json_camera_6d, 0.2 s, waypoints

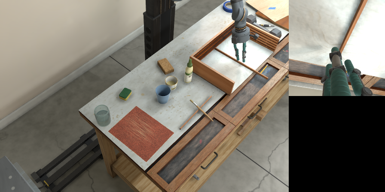R 601 -234 1880, 24 75 62, -22 -57 79, 32. Base. Camera 1421, -3 -62 -79
{"arm": {"position": [0.601, -0.234, 1.880], "rotation": [-0.945, 0.326, -0.032, -0.225, -0.574, 0.787], "gripper": 0.032}, "base": [0.000, 0.000, 0.000]}

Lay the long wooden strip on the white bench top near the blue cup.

{"arm": {"position": [0.601, -0.233, 1.881], "rotation": [-0.945, 0.326, -0.032, -0.224, -0.574, 0.787], "gripper": 0.032}, "base": [0.000, 0.000, 0.000]}
